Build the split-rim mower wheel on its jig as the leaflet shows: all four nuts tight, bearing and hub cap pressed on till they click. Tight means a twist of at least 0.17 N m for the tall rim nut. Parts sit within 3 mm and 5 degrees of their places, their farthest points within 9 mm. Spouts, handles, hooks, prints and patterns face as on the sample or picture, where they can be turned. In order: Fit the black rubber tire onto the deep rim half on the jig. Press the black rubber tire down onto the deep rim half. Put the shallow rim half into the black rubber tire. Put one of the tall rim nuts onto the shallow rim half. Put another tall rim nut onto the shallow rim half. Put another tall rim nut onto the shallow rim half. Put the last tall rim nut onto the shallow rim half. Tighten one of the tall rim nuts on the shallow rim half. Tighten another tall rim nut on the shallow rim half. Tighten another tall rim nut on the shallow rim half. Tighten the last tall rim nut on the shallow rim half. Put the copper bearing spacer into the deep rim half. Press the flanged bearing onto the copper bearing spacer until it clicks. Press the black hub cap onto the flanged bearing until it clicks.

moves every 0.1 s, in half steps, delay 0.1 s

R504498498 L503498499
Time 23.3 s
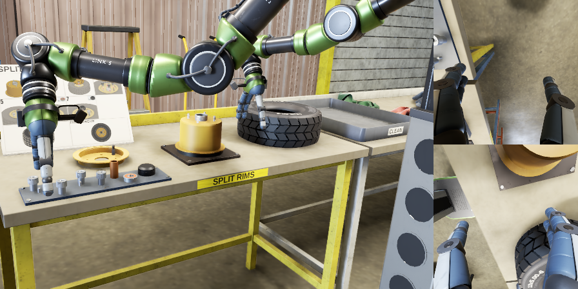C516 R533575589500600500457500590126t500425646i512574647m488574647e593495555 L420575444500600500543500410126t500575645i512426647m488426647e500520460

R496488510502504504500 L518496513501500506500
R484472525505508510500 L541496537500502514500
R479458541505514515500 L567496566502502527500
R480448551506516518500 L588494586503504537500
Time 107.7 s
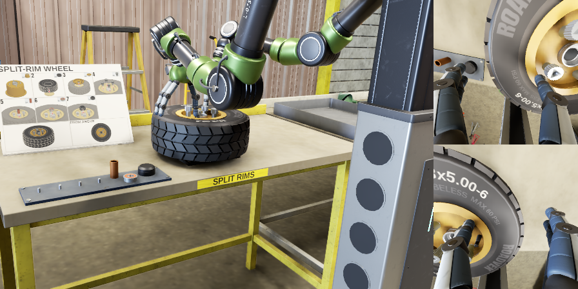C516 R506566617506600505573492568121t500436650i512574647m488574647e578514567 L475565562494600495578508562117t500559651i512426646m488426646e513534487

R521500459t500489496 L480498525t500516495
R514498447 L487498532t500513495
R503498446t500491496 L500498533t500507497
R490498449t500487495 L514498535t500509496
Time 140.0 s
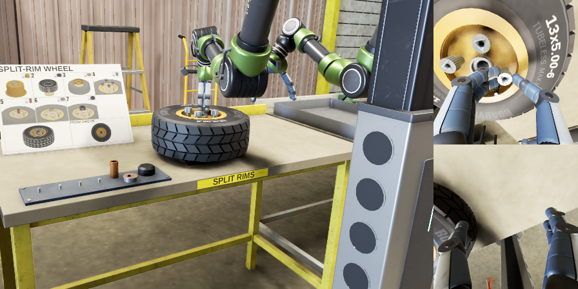C516 R554560619506600506597493523126t500425646i512574647m488574647e608533550 L493568600500600500503500600018t500518646i512483646m488483647e519529502

L501498498500536500500i500505500
L501498498500550500500t500494498i500504498m500505498
L501498498500554500500t500483493i500511495m500514495
L501498498500556500500t500483493i500511495m500514495
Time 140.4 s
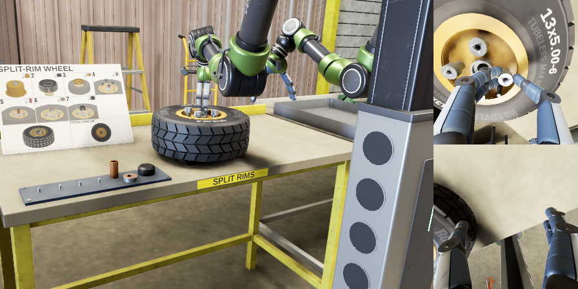C516 R554560619506600506597493523126t500425646i512574647m488574647e608533550 L493568600500600500519500598018t500520646i512486647m488483647e518529502

L504498498500556500500t500482492i500511495m500514495
L502496497500558500500t500479491i500514494m500517493
L502496497501556498500t500476489i500516493m500519492
L500496496501546498500t500474487i500520491m500521491
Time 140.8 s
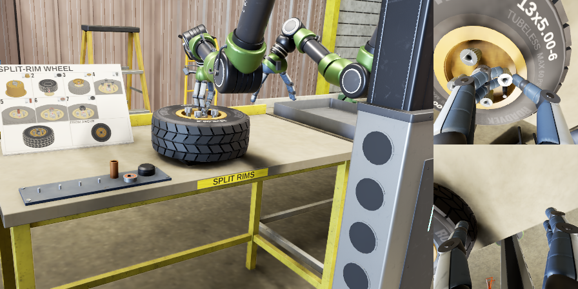C516 R554560619506600506597493523126t500425646i512574647m488574647e608533550 L493568600500600499548501588015t500517644i512486646m488485646e515527505

L499496497501534498500t500471484i500523489m500522490
L499496497500526500500t500470483i500524488m500522489
L499496497500522500500
L499496497500520500500
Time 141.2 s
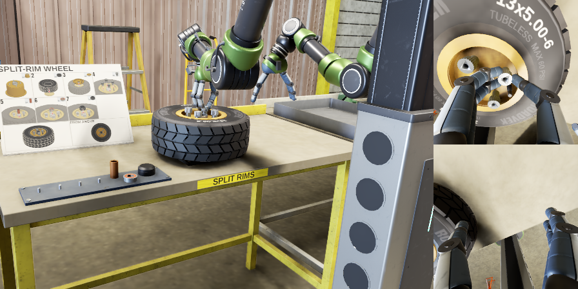C516 R554560619506600506597493523126t500425646i512574647m488574647e608533550 L494568600500600500567500575013t500517644i512486646m488487646e514525507

L499496497500520500500
L500496496500520500500
L500496496500520500500
L500496496500520500500
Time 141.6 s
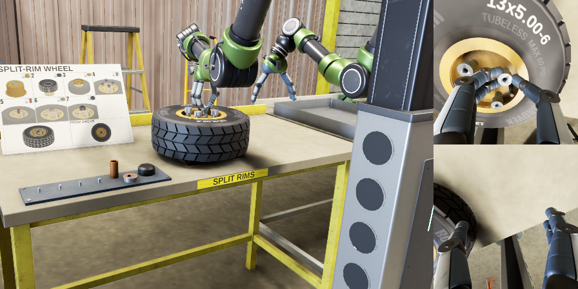C516 R554560619506600506597493523126t500425646i512574647m488574647e608533550 L494568600500600500574500567013t500517644i512487646m488486646e513524509

L500496496501520498500
L500496496503520499500
L500498496500498500500
hold
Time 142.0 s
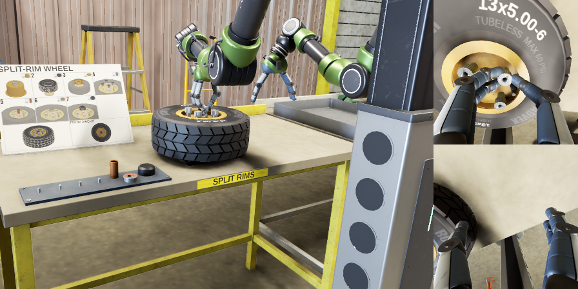C516 R554560619506600506597493523126t500425646i512574647m488574647e608533550 L494568600500600500581500559013t500517644i512487646m488486646e512523510

hold
hold
hold
L500496496500500500500t500479490i500516493m500517493
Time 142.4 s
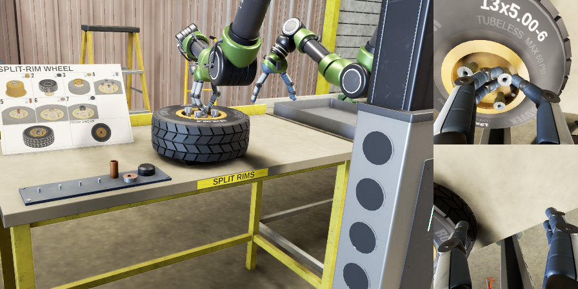C516 R554560619506600506597493523126t500425646i512574647m488574647e608533550 L494568600500600499579501562013t500516644i512487646m488486646e512524510

Lt500494498i500505499m500505499
L500494496t500501500i500499500m500499500
L500492496t500502500i500498500m500498500
L503478495500494500500t500502500i500497500m500497500
L506466490500486500500t500503500i500495500m500495500
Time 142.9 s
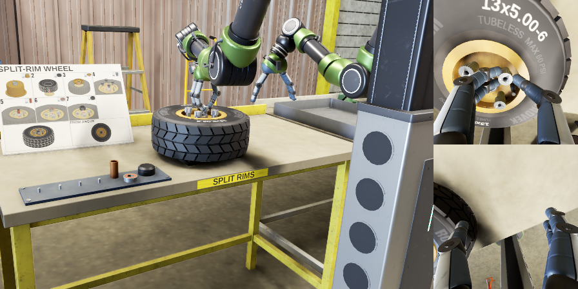C516 R554560619506600506597493523126t500425646i512574647m488574647e608533550 L493568600500600499578501562019t500520645i512484646m488484646e512524510

L511466483500474500500t500507500i500491500m500492500
L512478477500464500500t500506501
L513488475500458500500t500503501
L516494475503456499500
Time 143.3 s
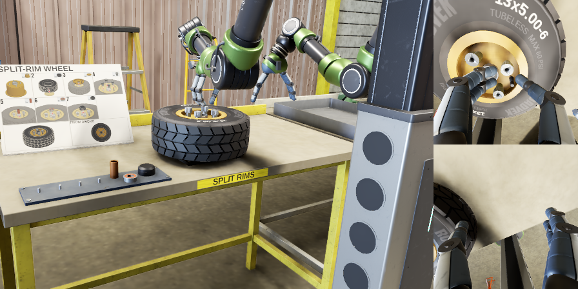C516 R554560619506600506597493523126t500425646i512574647m488574647e608533550 L495563598500600499568501573032t500526645i512476646m488477646e514525507

L517494473502454501500m500499500
L517496473502454501500
L517496473500454500500
L515496472500454500500
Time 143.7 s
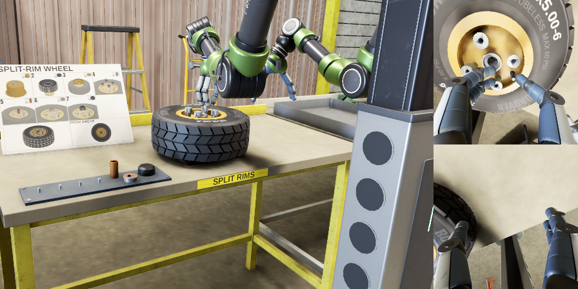C516 R554560619506600506597493523126t500425646i512574647m488574647e608533550 L498562594500600500547500588033t500526646i512475646m488475646e517529501

L515498472500454500500t500501500
L516500470500454500500
L517502473500454500500
L516502475500458500500
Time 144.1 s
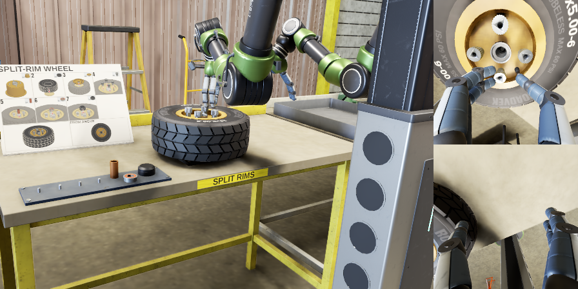C516 R554560619506600506597493523126t500425646i512574647m488574647e608533550 L500562589500600500523500597034t500526646i512475646m488475646e521532495

L512502481500470500500
hold
hold
hold
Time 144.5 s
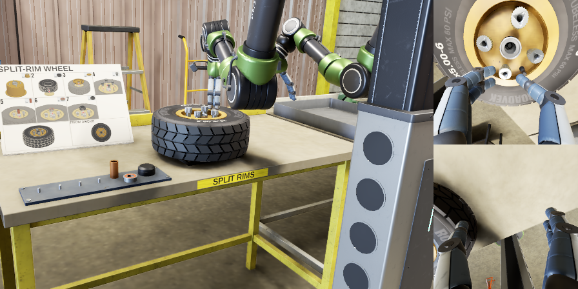C516 R554560619506600506597493523126t500425646i512574647m488574647e608533550 L502563587500600500506500600034t500526646i512475646m488475646e523534491

hold
L501512498t500496500i500504500m500504500
L501522498t500495500m500505500
L501530498t500495500i500504500
L501526498t500495500i500504500m500505500
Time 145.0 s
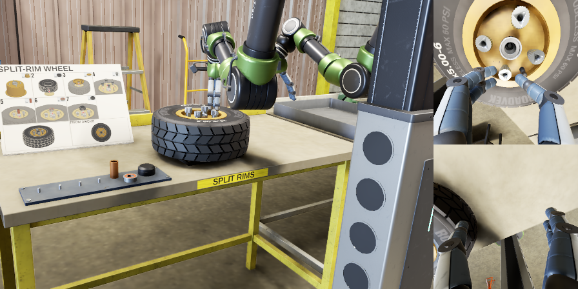C516 R554560619506600506597493523126t500425646i512574647m488574647e608533550 L502564587500600500506500600029t500524646i512477646m488478646e524534490

L499518497t500495500i500504500m500505500
Lt500495500i500504500m500505500
Lt500495500i500504500m500505500
L501500498502502501500t500500499i500504500m500499500
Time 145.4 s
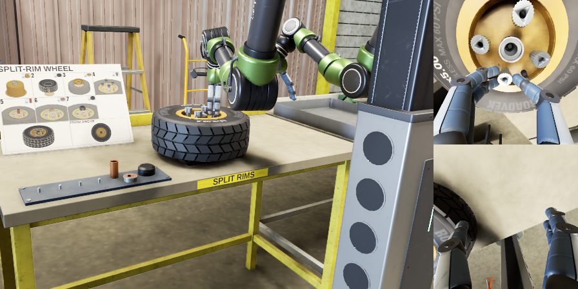C516 R554560619506600506597493523126t500425646i512574647m488574647e608533550 L502568587500600500506500600019t500519646i512482646m488483647e524534489

L501500498500518500500t500500499i500504500
L501500498500536500500i500501500
L501498498500550500500t500487496i500507498m500510497
L501498498500554500500t500479491i500513494m500517494
